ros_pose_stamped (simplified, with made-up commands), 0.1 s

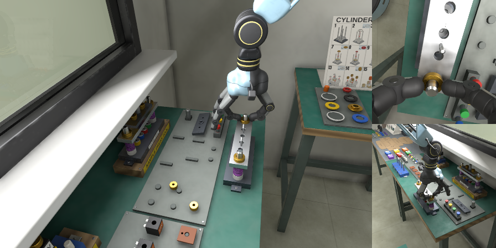R 737 -124 96, -2 1 -100, 95 31 -2, 22, tips 0 -25 159, 30 94 176, 0 20 160, -30 95 176. Camera 611 511 561, 37 -71 -60, -90 -42 -7
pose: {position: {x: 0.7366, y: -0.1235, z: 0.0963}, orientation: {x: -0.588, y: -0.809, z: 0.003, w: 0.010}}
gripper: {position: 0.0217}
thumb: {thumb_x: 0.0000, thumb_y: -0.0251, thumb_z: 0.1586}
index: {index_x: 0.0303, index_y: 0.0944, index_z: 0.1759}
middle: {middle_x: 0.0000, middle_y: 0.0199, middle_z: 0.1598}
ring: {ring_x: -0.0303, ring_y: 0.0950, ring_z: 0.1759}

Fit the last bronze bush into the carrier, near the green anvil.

pose: {position: {x: 0.7366, y: -0.1235, z: 0.0832}, orientation: {x: -0.589, y: -0.808, z: 0.003, w: 0.011}}
gripper: {position: 0.0064}
thumb: {thumb_x: 0.0000, thumb_y: -0.0068, thumb_z: 0.1486}
index: {index_x: 0.0303, index_y: 0.0944, index_z: 0.1758}
middle: {middle_x: 0.0000, middle_y: -0.0071, middle_z: 0.1438}
ring: {ring_x: -0.0303, ring_y: 0.0940, ring_z: 0.1759}
